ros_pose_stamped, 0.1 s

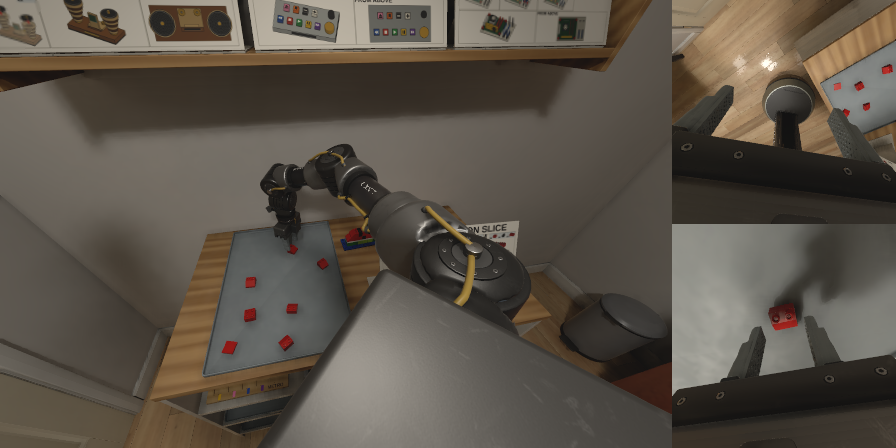R 599 -464 53, 0 0 -100, 23 -97 0, 46. L 586 186 483, 0 0 -100, 0 -100 0, 110. Base. Head -54 41. Camera 100 -69 690, 44 -61 -66, -81 -58 0
right_pose: {position: {x: 0.5985, y: -0.4641, z: 0.0533}, orientation: {x: -0.993, y: -0.118, z: 0.000, w: 0.002}}
right_gripper: {position: 0.0463}
left_pose: {position: {x: 0.5862, y: 0.1858, z: 0.4832}, orientation: {x: -1.000, y: 0.000, z: 0.001, w: 0.000}}
left_gripper: {position: 0.1100}
base: {forward: 0.0000, left: 0.0000, turn_left: 0.000}
head: {pan: -0.950, tilt: 0.721}

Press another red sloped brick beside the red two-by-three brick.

right_pose: {position: {x: 0.5973, y: -0.4640, z: 0.0380}, orientation: {x: -0.993, y: -0.118, z: -0.001, w: 0.001}}
left_pose: {position: {x: 0.5859, y: 0.1861, z: 0.4832}, orientation: {x: -1.000, y: 0.000, z: 0.001, w: 0.000}}
head: {pan: -0.948, tilt: 0.721}
